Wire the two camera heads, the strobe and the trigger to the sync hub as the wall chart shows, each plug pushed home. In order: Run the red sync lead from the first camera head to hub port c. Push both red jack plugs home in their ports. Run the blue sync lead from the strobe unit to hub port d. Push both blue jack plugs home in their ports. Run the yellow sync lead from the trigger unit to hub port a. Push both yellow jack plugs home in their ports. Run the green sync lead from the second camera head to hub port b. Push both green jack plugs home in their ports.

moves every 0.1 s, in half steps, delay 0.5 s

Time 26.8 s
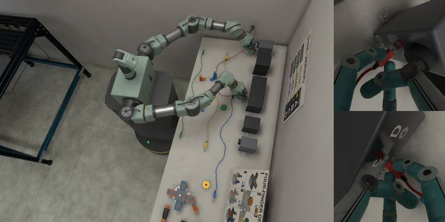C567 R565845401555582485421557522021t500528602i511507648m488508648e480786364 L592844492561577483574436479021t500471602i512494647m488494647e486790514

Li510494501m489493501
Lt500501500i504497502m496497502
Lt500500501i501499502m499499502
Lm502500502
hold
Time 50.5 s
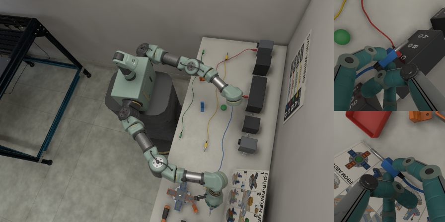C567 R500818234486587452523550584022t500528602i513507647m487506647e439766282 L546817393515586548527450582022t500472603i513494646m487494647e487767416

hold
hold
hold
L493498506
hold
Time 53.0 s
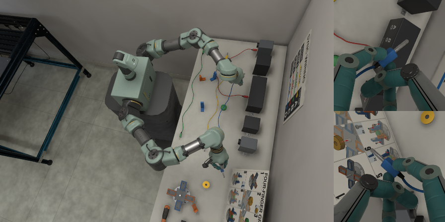C567 R516795283515587452475550583022t500528602i513507647m487506647e440749289 L552795410538587532566451556022t500472603i513494646m487494647e493747452

R538474639500454500500 L512474550500544500500
R536476639502454500500 L512476550498544500500
R536476639502454500500 L512478550499544502500
R536478639502454500500 L512478550500544500500
R536478639500454500500 L512476549500544500500
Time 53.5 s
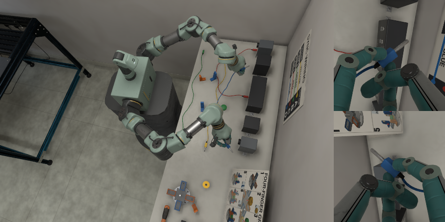C567 R525784311529587459450550571022t500528603i513507647m487506647e448742299 L556785419545587519580451534022t500472603i513494646m487494647e492742467

R536480637500454500500 L512478549500544500500
R534488630500458500500 L513488544500542500500
R533504616502462500500 L512504540500538500500
R524532591502470500500 L510532531500530500500
R520560563502476500500 L507558521500522500500
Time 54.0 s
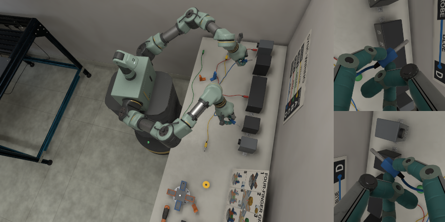C567 R534780341540587471429550550022t500528602i513507647m487506647e457740313 L559780429548588503587452506022t500472603i513494646m487494647e490743483

R513592534 L504592509
R508612515 L503614503
R503624505 L502628500
R502624501 L502630501
R503620503 L503630505
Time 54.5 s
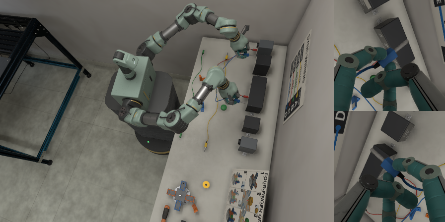C567 R542779368547587485417549527022t500528602i513507647m487506647e465741328 L562780438547588489585452480022t500472603i513494646m487494647e488747494

R503614505 L504628507
R504608507 L504626509
R504604509500498498500 L505622511
R505596513 L506612517
R507588521 L508596525
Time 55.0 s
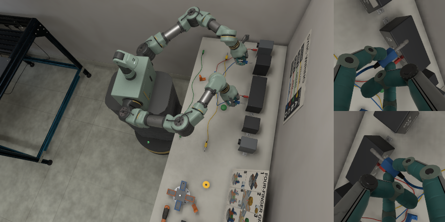C567 R544802373548587488416549522022t500528603i513507647m487506647e471754327 L564803439546588487584452476022t500472603i513494646m487494647e491761500

R509572535 L512574540
R511560545 L513554552
R513548554 L516536564
R514540558 L517524570
R513532554 L519516567
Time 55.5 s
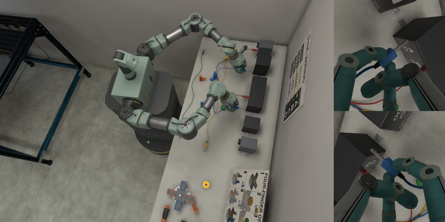C567 R546826375548587488416549522022t500528602i513507647m487506647e474769327 L566830442546588487584452476022t500472603i513494646m487494647e492777503

R512526549 L516512558
R509520537 L511506543
R504512526 L505504530
R501506512
L499498506
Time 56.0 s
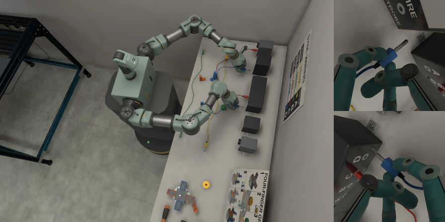C567 R549840385548587488416549521022t500528603i513507647m487506647e478778336 L569843453546588487584452476022t500472603i513494646m487494647e490784508

hold
hold
hold
hold
hold
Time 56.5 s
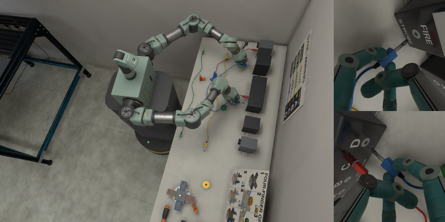C567 R551844393548587488416550521022t500528603i513507647m487506647e480782345 L572845462546588486584452476022t500472603i513494646m487494647e488786512

R497496497 L499496494
R497496495 L498494492
L500494492
L499494494
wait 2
R503498495500500502500 L503496497500498498500
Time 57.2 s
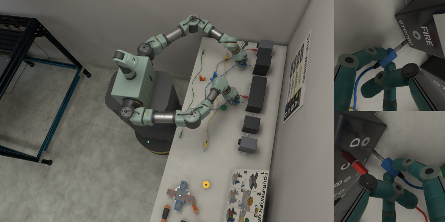C567 R551845393548587488416550521022t500528602i513507647m487506647e480782345 L572845462546588486584452476022t500472603i513494646m487494647e488786511

R511498493500498502500 L509496496499498496500
R515500492 L513496495499498496500
R513498493 L513496495
R511498495 L511496495
R509496496 L509496496
R509496496 L509496496
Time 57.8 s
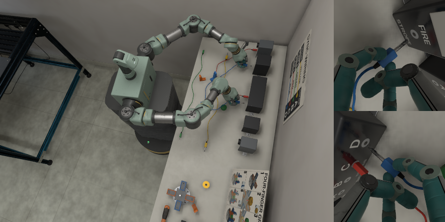C567 R552844392548587488416549521022t500528602i513507647m487506647e480782344 L573845461546588487584452476022t500472603i513494646m487494647e488786511

R509496496 L509496494
R511498493 L513496493
R515498492 L515496492
R515498492 L515496492
R515496492 L513496495
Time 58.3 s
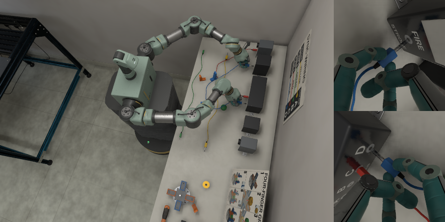C567 R555845391547587488415549521022t500528603i513507647m487506647e480783346 L576845461548587487584450477022t500472603i513494646m487494647e489787509

R511496493 L511496495
R507498494500500500500
Ri498497500m502498499 Li499501501m503503500
Ri498496499m504497497 Li498502501m504504499
Ri496495498m505496496 Li497503501m506506498
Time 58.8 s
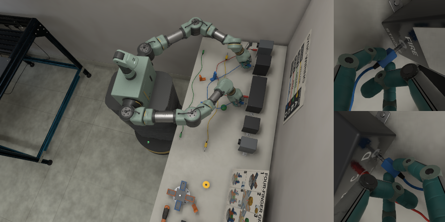C567 R558845390547587489415549521022t500528602i513507647m487507647e480784347 L579845460548587487584450477022t500472603i513494646m487493647e491787505

R498496499i494495497m507496496 L498496499i494503499m508506496
Ri491496496m508497496 Li492503497m509505495
Ri489498495m509498496 Li489503495m510503495
Li499499498m496497498
Li502496499m492494499
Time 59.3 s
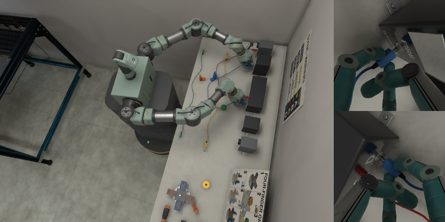C567 R560845390547588489415548521024t500528602i514507648m486507647e480784349 L581845459548587487584450477024t500472603i514493648m486492648e492787504

Ri498502499m503502501 Li506494500m492493499
Ri497502499m504503501 Li508495501m491493501
Ri495502499m506503501 Li504498501m497498502
Ri492501498m508501499 Li501500500m501500502
Ri491499496m509498496 Li499501499m503501501
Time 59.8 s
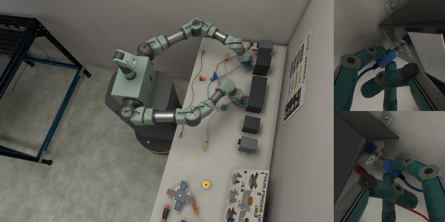C567 R560845390547588488415548521022t500528603i513506647m487506646e480784349 L581845459548587487584450477022t500472603i514494648m487495646e492787504

Ri489497495m510496494 Lm502501500
Li500500499m501500499
hold
Ri497498499m503498498
Ri496498499m504498497
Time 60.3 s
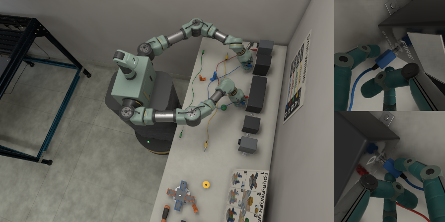C567 R560845390547587489415549521025t500528602i514509648m487509649e480784348 L581845459548587486584450477035t500472603i520488648m478488647e492787504

Ri495498498m506497496
Ri493498497m508497495
Ri501502499m499502498
Ri506505499m494505499
Ri509506499m491507499
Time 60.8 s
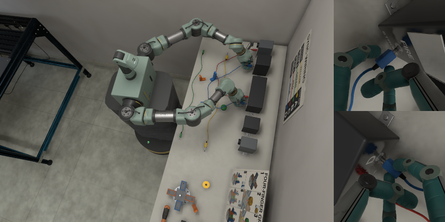C567 R560845390547588488415548521023t500528602i513507647m486507648e480784348 L581845459548587487584450477033t500472603i520489647m480489647e492787504

Ri509505500m491506501
Ri503502501m497502502
Ri499499501m501499502
hold
Rm502499500
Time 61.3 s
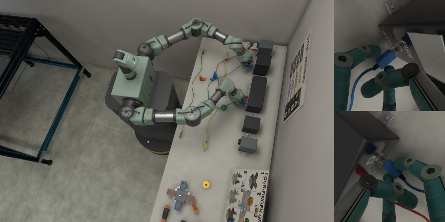C567 R560845390547587488415548521026t500528602i515508647m485508645e480784349 L581845459548587487584450477033t500472603i520489647m480488647e492787504

hold
hold
R492500500500502500500 L492498500
R486502501 L484498502
R477504506500506498500 L475502506500502500500
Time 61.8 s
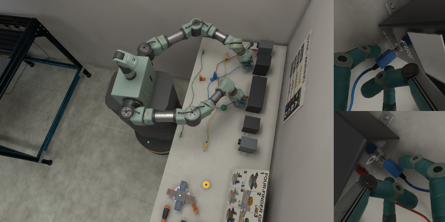C567 R560845390547587488415548521035t500528603i521512647m479512647e480784349 L581845459548587487584450477033t500472603i520489647m480488647e492787504

R473504507499506496500 L468502506
R473504507499506496500 L470504505500504500500
R478504503 L474502504
R486502501500504500500
hold
hold
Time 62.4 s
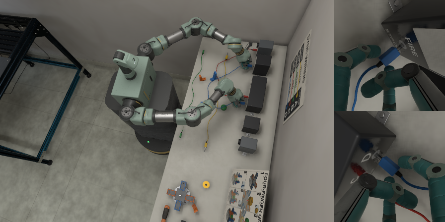C567 R558846390547587487416549522034t500528603i520511647m480512647e480784348 L578846460548587486584450477033t500472603i520489647m480488647e491787506

hold
hold
hold
Li489506499m510506500
hold
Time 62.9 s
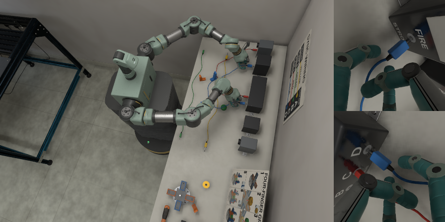C567 R555847391548587486417550524034t500528602i520511647m480512647e480784347 L575846461548587486583450476033t500472603i520489647m480488647e489787509

Li488507498m511506499
Li491505497m510506497
Lm508505497
Li492505496m513507494
Li488506494m516508492
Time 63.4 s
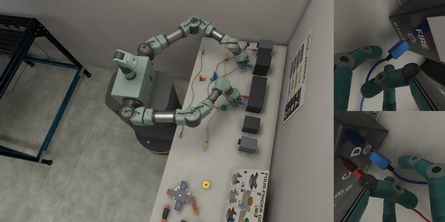C567 R555847391548587486417550525034t500528602i520511647m480512647e480784347 L575847461548587485583450476026t500472603i515491647m484491647e489787509

Li484507492m517507490
Li482505491m519507488
Lt500500498i480504489m520505487
Li479503488m521504488
hold
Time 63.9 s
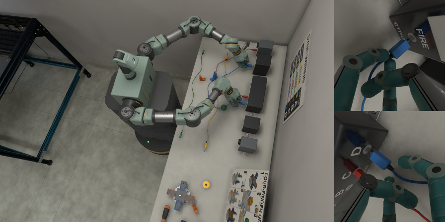C567 R555847391548587486417550524034t500528603i520511647m480512647e480784347 L575847461547587486583450476015t500472603i509497646m492497646e489787510

hold
Ri492496500m509495500
Ri489494499m511494499
Ri488494498m511494498
Ri489494497m511494497
hold
Ri488494495
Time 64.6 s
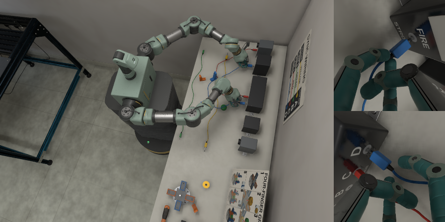C567 R555847391548587486417550524034t500528603i520511647m480512647e480784347 L575847461547587486583451476014t500472601i508497646m492498646e489787510

Ri484492492m511494495 L500496498
Rt500500499i482492489m516491491
Rt500500498i481493488m518492490
Ri480495488m520494488
Ri479497488m521495488
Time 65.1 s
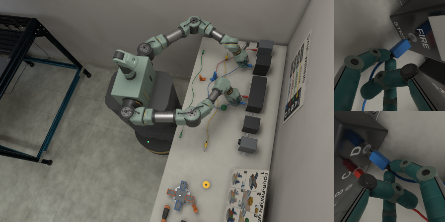C567 R554847392547587486417550525017t500528603i510505647m491505647e480784347 L575847461547587486583451476014t500472601i508497646m492498646e489787510

Ri478499487m522497487
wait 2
R505496495 L505494497
R511494493 L511494495
R515494492 L517494494
R518496491 L518494491
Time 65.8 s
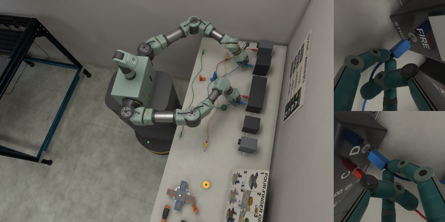C567 R554847392547587486417549525014t500528601i508502646m492503646e480784347 L575847461547587486583450476014t500472601i508497646m492498646e489787510

R522498490 L522496490
R524498490 L522496490
R524498490 L524496490
R522498488i493490494m507488494 L521498493
R517498492t500500501i489485490m511483490
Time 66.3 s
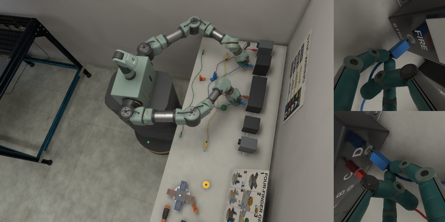C567 R555846391547587486416549525016t500528601i508505647m492506647e480784348 L576846461547587486584451476015t500472601i508495647m492496647e489787508

Rt500500502i487482488m512480488
R505498495i486485488m514484487 L505496497t500500502i492508495m507507495
R502496493i485488489m515487488 L501498498i489512492m510510492
R501494494i483492490m517491488 L498498499t500500499i485515488m512513490
R499492494 L496496499i485514488m515514488
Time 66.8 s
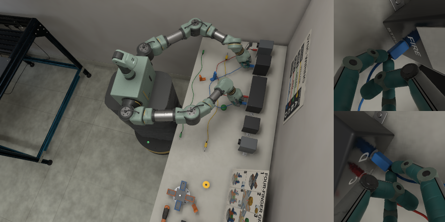C567 R558846390547587486416549525017t500528601i509506646m491505647e480785350 L579846460547587486584451476016t500472601i508493647m492494647e491788505

L497494497i483511488m516513488
Li481506488m517510488
R501492496
hold
hold
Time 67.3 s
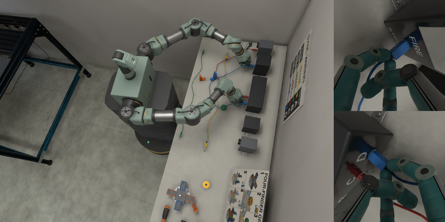C567 R558847391547587486416549525014t500528603i509499645m492499644e480785350 L578847460547587486584451476014t500472601i508499645m491497646e491788505

hold
Ri508505500m491505500
hold
Ri509505499m491505499
Rt500500498i509505499m491506499
Ri507507501m493508502
Ri503506502m496507503
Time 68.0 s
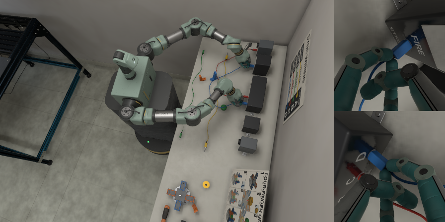C567 R557847391547587486416549525014t500528602i509499645m491498644e480785349 L578847460547587486584451476014t500472600i508502644m492499645e491788506

Ri500504503m500504503
Rt500500501i499502502m501502502
Rm502501501
Rt500500501
Rt500500501
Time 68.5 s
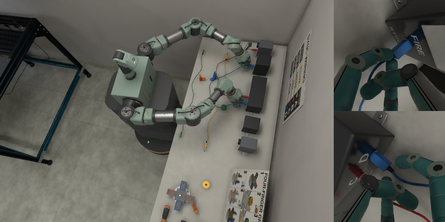C567 R558846390548587486417550525032t500528601i520508644m479508644e480785349 L578847460547587486584451476014t500472600i508502644m492499645e491788506

hold
hold
hold
R496498499
hold
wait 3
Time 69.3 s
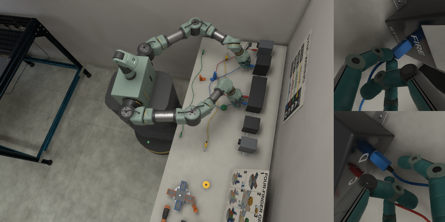C567 R558846390548587486417550524033t500528602i520511647m480511647e480785349 L578847460547587486584451476014t500472600i508502644m492499645e491788506

Ri490495500m511494500
Rm511494499
Ri489494498m512493498
Ri490494497m509495497
hold
Ri488494495m508495496
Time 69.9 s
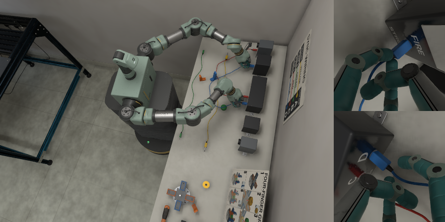C567 R558847391548587486417550524033t500528602i520511647m481511647e480785349 L578847460547587486584451476014t500472600i508502644m492500645e491788506

Ri485493492m513493493
Ri483493491m516492491
Ri481493489m517492490
Rt500500498i480494487m519493488
Ri479496488m520494488
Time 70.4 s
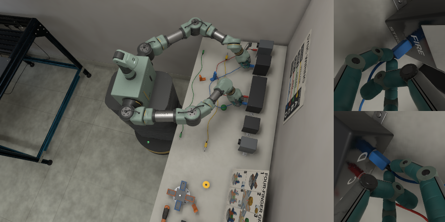C567 R558847391547587486417550525017t500528602i509504647m491505647e480785349 L578847460547587486584451476014t500472600i508502644m491500645e491788506

hold
hold
hold
R503494497501500498500
R505494495
R507494494
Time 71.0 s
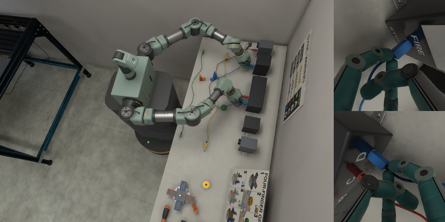C567 R557847391547587486417549525014t500528601i508503646m492503646e480785349 L578847460547587486584451476014t500472600i508502644m492500645e491788506

R509494494
R511494493
R511494493i493497496m508497496
R513494493i489495493m511494494
Ri486492491m514491491
Ri483489488m516488488
Rt500500501i484488488m516487488
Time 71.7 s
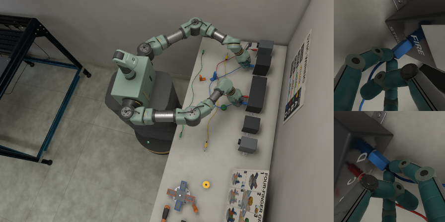C567 R558847391547587486417549525015t500528601i508504646m492504646e480785349 L578847460547587486584451476014t500472600i508502644m492500645e491788506

R504496493i484487488m516487488
R503494495
R499494494
R497492495
R499492494
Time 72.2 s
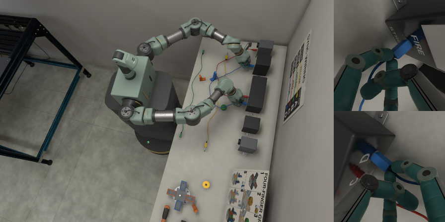C567 R558847390547587486416549525017t500528600i509506646m492505646e480785350 L578847460547587486584451476014t500472600i508502644m492500645e491788506

hold
hold
hold
Lt500500502i509495501m491495500
Lt500501500i509495500
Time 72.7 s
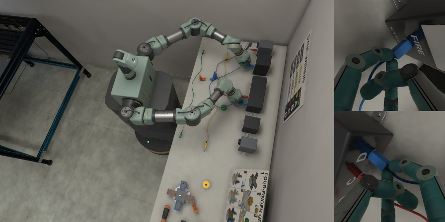C567 R558847391547587486417549525014t500528602i509502645m492501645e480785349 L578847460547587486584451476014t500472600i508502644m492500645e491788506

Lt500500499i509495499m491495499
Lt500500499i509496499m491495499
Li508493502m494495501
Lt500500501i504493503m497495502
Li501495503m500497503
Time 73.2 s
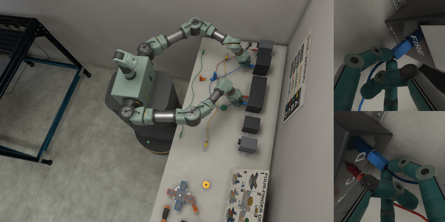C567 R557847391547587486417549525014t500528601i509501645m492500645e480785349 L578847460547587486583450476017t500472601i510500644m489498644e491788506

Lt500500502m501498502
Li499499501
Li499499500
Li499499500
hold
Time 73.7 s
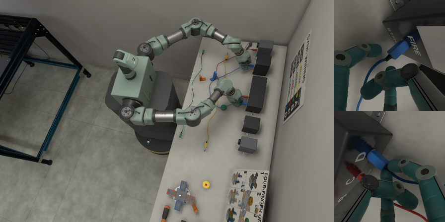C567 R557847391547587486417549525014t500528602i509501645m492500645e480785349 L579847460548587485583450476034t500472601i521491646m479490645e491788506

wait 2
Rt500500501i508505499m491505499
hold
R501492496500500498500i509504499m491505499
Rt500500498i510506500m490507500
Ri506506502m494506502
Ri503504503m497505503
Ri500502502m500503502
